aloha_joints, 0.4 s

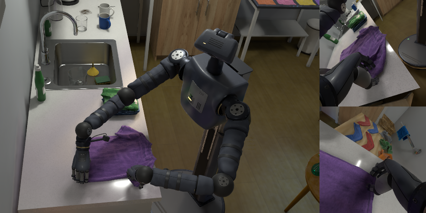R joints 64 4 -47 43 65 -64 -37, 696 -13 22, 0 0 -100, 51 86 0, 31, tips 15 24 124, 21 70 126, 4 70 126, -12 70 122, -28 72 109. L joints 65 42 -75 88 106 -73 -70, 498 135 25, 0 0 -100, 31 95 0, 32, tips 15 -23 124, 21 -71 125, 4 -71 125, -13 -72 122, -27 -74 110. Torso joints 753. Base. Camera 1119 978 1434, -47 -58 -66, -83 54 11
[1.135, 0.729, -1.301, 1.530, 1.852, -1.267, -1.227, 0.34, 0.015, -0.023, 0.124, 0.021, -0.071, 0.125, 0.004, -0.071, 0.125, -0.013, -0.072, 0.122, -0.027, -0.074, 0.110, 1.110, 0.077, -0.826, 0.751, 1.126, -1.111, -0.649, 0.32, 0.015, 0.024, 0.124, 0.021, 0.070, 0.126, 0.004, 0.070, 0.126, -0.012, 0.070, 0.122, -0.028, 0.072, 0.109, 0.753, 0.000, 0.000, 0.000]

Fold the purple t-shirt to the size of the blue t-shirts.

[1.132, 0.727, -1.302, 1.527, 1.850, -1.265, -1.230, 0.34, 0.015, -0.023, 0.124, 0.021, -0.071, 0.125, 0.004, -0.071, 0.125, -0.013, -0.072, 0.122, -0.027, -0.074, 0.110, 1.106, 0.076, -0.825, 0.744, 1.126, -1.105, -0.657, 0.32, 0.015, 0.024, 0.125, 0.021, 0.070, 0.126, 0.004, 0.070, 0.126, -0.012, 0.070, 0.122, -0.028, 0.072, 0.109, 0.753, 0.000, 0.000, 0.000]
